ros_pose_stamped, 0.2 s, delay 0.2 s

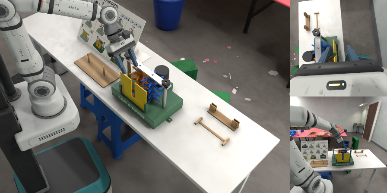R 386 -207 316, 13 -52 -84, -97 -24 0, 52. Base. Camera -46 -1087 1252, 33 57 -75, 87 -49 1
pose: {position: {x: 0.3859, y: -0.2065, z: 0.3163}, orientation: {x: 0.756, y: -0.592, z: 0.221, w: 0.174}}
gripper: {position: 0.0520}
base: {forward: 0.0000, left: 0.0000, turn_left: 0.000}

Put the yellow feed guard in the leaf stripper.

pose: {position: {x: 0.3858, y: -0.2056, z: 0.3159}, orientation: {x: 0.755, y: -0.592, z: 0.222, w: 0.175}}
gripper: {position: 0.0600}
base: {forward: 0.0001, left: 0.0000, turn_left: 0.000}
